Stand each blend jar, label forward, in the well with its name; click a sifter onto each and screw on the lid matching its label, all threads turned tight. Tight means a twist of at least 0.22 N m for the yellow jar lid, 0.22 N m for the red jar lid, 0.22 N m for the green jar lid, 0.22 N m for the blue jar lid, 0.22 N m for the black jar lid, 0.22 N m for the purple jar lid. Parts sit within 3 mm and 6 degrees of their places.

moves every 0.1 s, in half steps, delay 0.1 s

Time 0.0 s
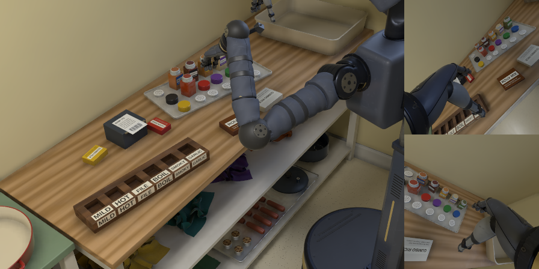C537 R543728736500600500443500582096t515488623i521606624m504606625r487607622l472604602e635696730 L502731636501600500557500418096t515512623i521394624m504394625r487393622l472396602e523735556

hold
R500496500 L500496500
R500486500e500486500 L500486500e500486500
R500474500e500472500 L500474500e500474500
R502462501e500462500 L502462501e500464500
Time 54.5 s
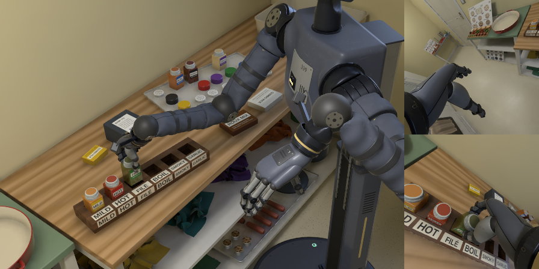C537 R423779579500600500432500573042t516518624i524575625m507575625r490543556l478541551e502750610 L525693448500600500596500528096t515512623i521394624m504394625r487393622l472396602e607697443

R502506501498494499500
R501510503
R501516503500498500500
R502526501
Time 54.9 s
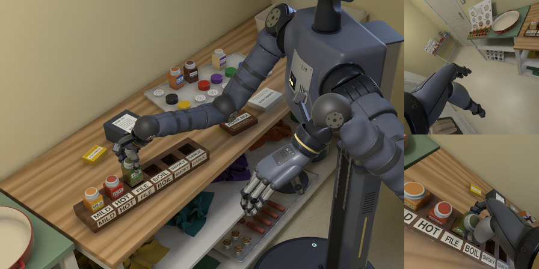C537 R424781579500600500430501571042t516518624i524575625m507575625r490543556l478541551e503751611 L525693448500600500596500528096t515512623i521394624m504394625r487393622l472396602e607697443

R500530500
R500524500
R500516500
R500508500
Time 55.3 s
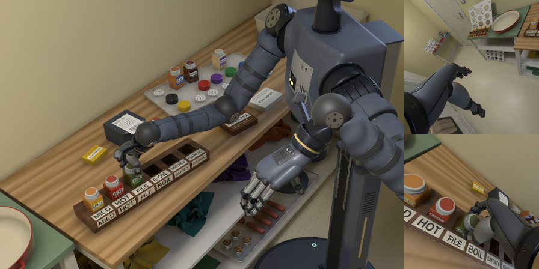C537 R424787579501600500430500571042t516518624i524575625m507575625r490543556l478541551e504752611 L525693448500600500596500528096t515512623i521394624m504394625r487393622l472396602e607697443

hold
hold
R502504501t500515497i499492499m499493498
Rt500499500i500499500m500499500
R502502501t500499500i500502500m500501500
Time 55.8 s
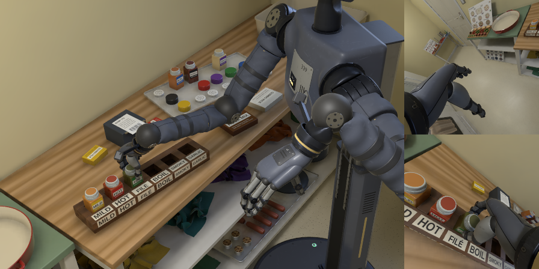C537 R424787579500600500430500571044t516516624i524575625m506575625r490543556l478541551e504752611 L525693448500600500596500528096t515512623i521394624m504394625r487393622l472396602e607697443

R502500501t500498500i500503500m500503500
R500492500t500497500i500504500m500504500
R499480502t500493500i500507500m500508500r500499502l500499501
R499458502t499489500i500511500m500511500r500498505l501497503
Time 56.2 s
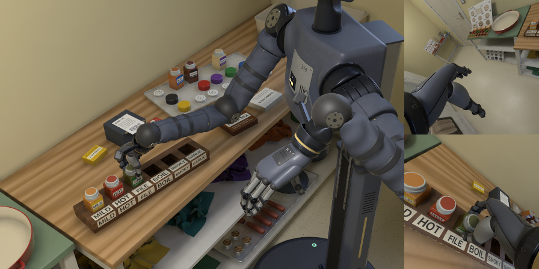C537 R424785579501600500430500571053t516512624i524580625m507580625r490543556l478541551e504752611 L525693448500600500596500528096t515512623i521394624m504394625r487393622l472396602e607697443

R501442504t499492500r500499504l500498505
R501450517i500505500r500498506l500499503
R504470535r500499505l500500502
R511488564r500499504l501500502
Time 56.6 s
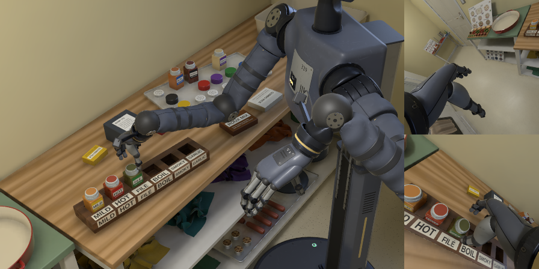C537 R424775583500600500430500571069t515504624i524589625m507588625r490540563l478539556e502751614 L525693448500600501596500528096t515512623i521394624m504394625r487393622l472396602e607697443

R514496590e515522572
R517500608500498500500r500500502l500500502
R519500615l500500502
R520500617
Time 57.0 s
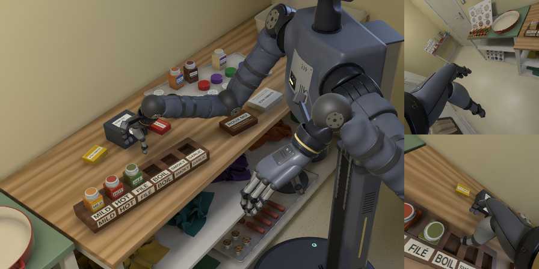C537 R428775605500600500429500570069t515504624i524589625m507589625r490540566l479539558e508757631 L525693448500600500596500528096t515512623i521394624m504394625r487393622l472396602e607697443

R520500617l500500502
R518500617501498498500
R518500617e537500585
R518500617e539496583
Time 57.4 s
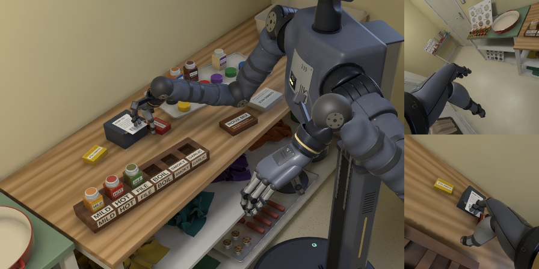C537 R433775631501600500428501569069t515504624i524589625m507589625r490540566l478539560e516759649 L525693448500600501596500528096t515512623i521394624m504394625r487393622l472396602e607697443

R520500617e543494578
R520500617500498500500
R518500617
R518500617
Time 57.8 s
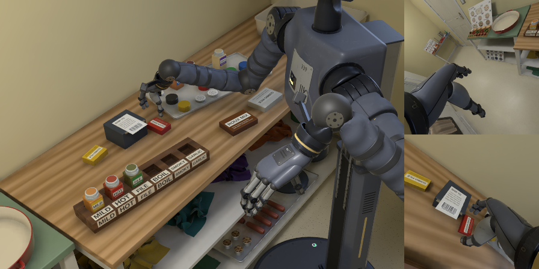C537 R437775657501600499427501569069t515504624i524589625m507589625r490540566l478539560e526757665 L525693448500600501596500528096t515512623i521394624m504394625r487393622l472396602e607697443

R518500617502498501500
R518500617
R520500617
R520500617500500500500
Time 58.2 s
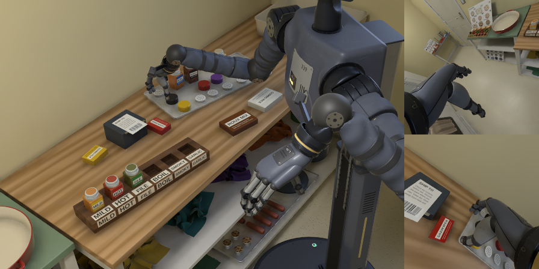C537 R442775683501600500427500568069t515504624i524589625m507589625r490540566l478539560e536752677 L525693448500600500596500528096t515512623i521394624m504394625r487393622l472396602e607697443

R520500617e534474544
R518500617e531472541
R518500617502498501500
R518500617
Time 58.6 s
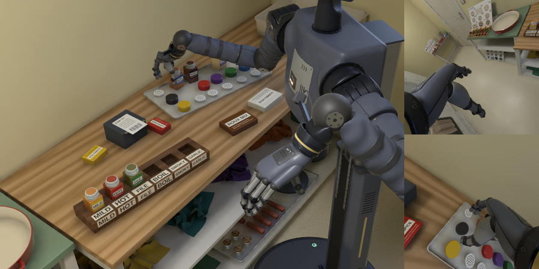C537 R446775709501600500426501567069t515504624i524589625m507589625r490540566l478539560e542747685 L525693448500600500596500528096t515512623i521394624m504394625r487393622l472396602e607697443

R519500615
R519500607500500500500
R517504595500498500500
R512514571
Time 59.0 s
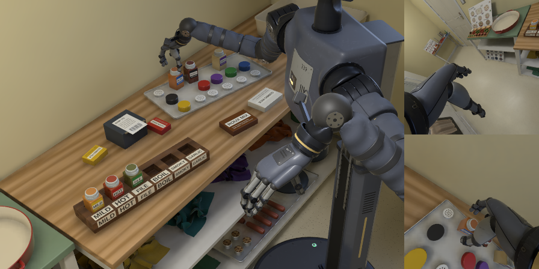C537 R450775732501600499425501566069t515504624i524589625m507589625r490540566l478539560e543741691 L525693448500600500596500528096t515512623i521394624m504394625r487393622l472396602e607697443

R508526542
R503526518
R501518504
R500510500
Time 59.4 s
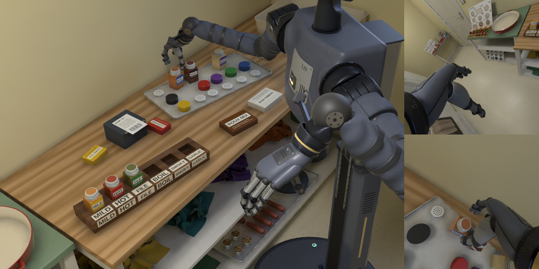C537 R451780738501600500425501566069t515504624i524589625m507589625r490540566l478539560e543741691 L525693448500600500596500528096t515512623i521394624m504394625r487393622l472396602e607697443

hold
hold
hold
hold
R500512500t500506500i500495500m500495500
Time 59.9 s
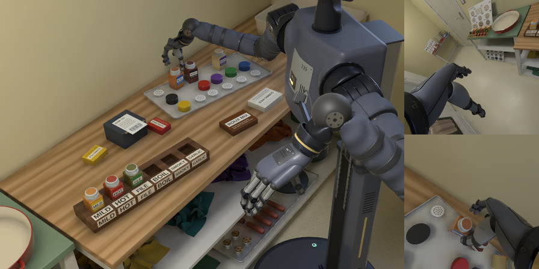C537 R451781738500600500425500566069t515504624i524589625m507589625r490540566l478539560e543741691 L525693448500600500596500528096t515512623i521394624m504394625r487393622l472396602e607697443

R498526499
R498538499i500495500m500495500
R499542502t500505500i500495500m500495500
R500534500t500505500i500495500m500495500
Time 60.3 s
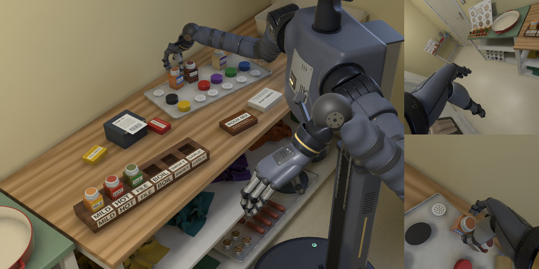C537 R451788738501600500425501566057t516510624i524583625m507583626r490540566l478539560e542743689 L525693448500600500596500528096t515512623i521394624m504394625r487393622l472396602e607697443

R500522500i500495500m500495500
R500510500501502503500t499504500i500495500m500495500
Rt499504500i500495500m500495500
R502500501500500500500t500504500i500495500m500495500
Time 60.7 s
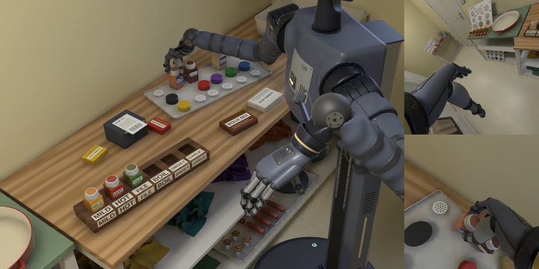C537 R451791738500600500426500567046t515515624i524577625m507577626r490540566l478539560e542744688 L525693448500600500596500528096t515512623i521394624m504394625r487393622l472396602e607697443

Rt500499500i500499500m500499500
Rt501511498i499496499m500495498r500500499l501500499
R500500500t501522496i499491498m499491497r500500497l501500497
Rt502530493i499487498m499487496
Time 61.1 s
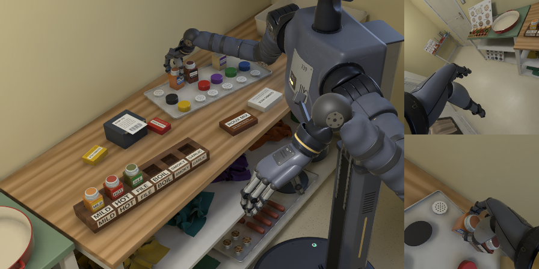C537 R451791738500600500426500567043t515517624i524575625m506575625r490540565l479539559e542744688 L525693448500600500596500528096t515512623i521394624m504394625r487393622l472396602e607697443

Ri499487497r500500497l501500497
Rt502529493i499485497m500485496r500500497l501500497
R500492494r500500497
R499480483r500500497l500500498
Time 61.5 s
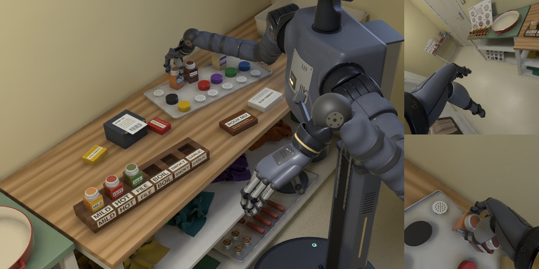C537 R451791738500600500426500567042t515517624i524575625m506575625r490540562l479539555e542744688 L525693448500600500596500528096t515512623i521394624m504394625r487393622l472396602e607697443

R497452457r500500497l500500498
R493426429500502500500
R492414403i498486497r500501497l500501498
R492418384500502500500e497504495
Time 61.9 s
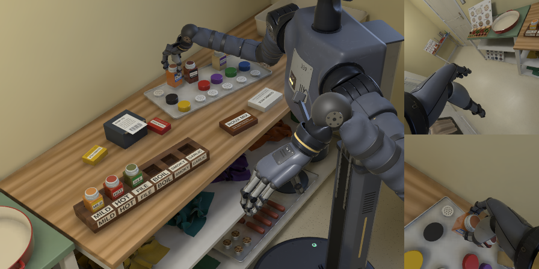C537 R450777724500600500426500567042t515517624i524574625m507574625r491540558l479539553e544745687 L525693448500600500596500528096t515512623i521394624m504394625r487393622l472396602e607697443

R490440377e490508491
R490466377498502499500e483514482
R490486377t503530492r499501499l500501499
R490496377498502499500
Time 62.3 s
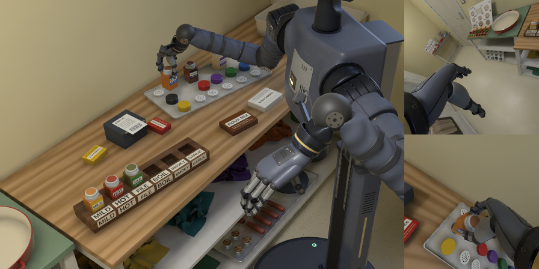C537 R447769697500600500427500569042t515517624i524574625m507574625r490541557l479540552e542748683 L525693448500600500596500528096t515512623i521394624m504394625r487393622l472396602e607697443

R490498377
R490498377500502500500r500502499l500501500
R490498377
R490498377498502499500
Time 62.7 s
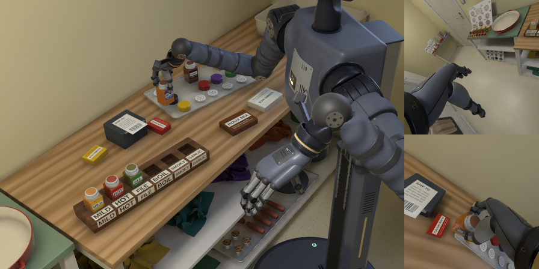C537 R445769670500600501428499570042t515517624i524574625m507575625r490543556l478542551e534753674 L525693448500600500596500528096t515512623i521394624m504394625r487393622l472396602e607697443

R490498377e450518447
R489500379499502497500e449514442
R491498380e450514432
R491498380500502500500e454514425
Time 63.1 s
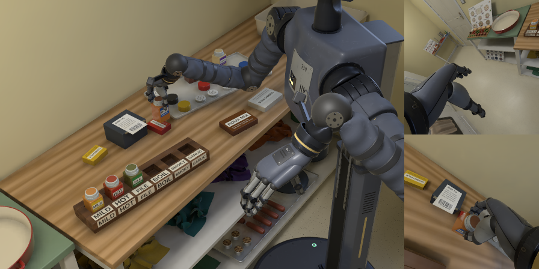C537 R442769643500600500430500571042t515517624i524574625m507575625r490543556l478542551e523757661 L525693448500600500596500528096t515512623i521394624m504394625r487393622l472396602e607697443

R492500378e455510421
R490498377498502499500e457506417
R489498379e460500414
R491500382e470500407
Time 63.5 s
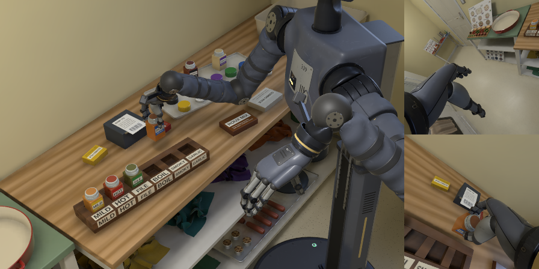C537 R440769616500600500431500572042t515517624i524574625m507575625r490543556l478542551e513758643 L525693448500600500596500528096t515512623i521394624m504394625r487393622l472396602e607697443

R493508389500502500500
R494516398
R494532425
R497544455
